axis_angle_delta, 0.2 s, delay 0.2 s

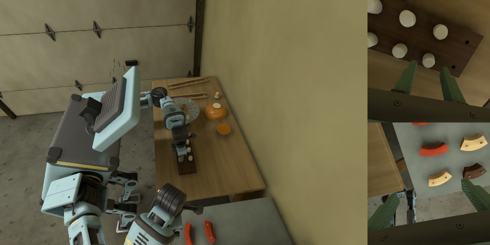R 420 -362 1025, 1 0 -100, 0 -100 0, 110. L 488 -2 875, 0 0 -100, 12 -99 0, 41. Base. Camera 429 -549 1769, 10 66 -74, 99 -15 0

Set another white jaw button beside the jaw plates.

right position: 0.0 0.0 0.0
left position: -0.1 -0.1 -0.7; rotation: -0.86 -0.50 -0.05 0.2
base: 0.0 0.0 0.0
